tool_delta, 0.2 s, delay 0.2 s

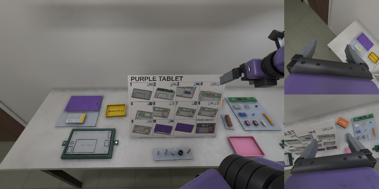R 340 293 356, 0 82 57, 100 1 -1, 94. L -548 246 111, -41 77 49, 77 0 64, 94. Base. Head -26 46. Camera 599, 0 72 70, 100 0 0

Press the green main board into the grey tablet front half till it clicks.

R471606529490496513500 L500500500 B500500500
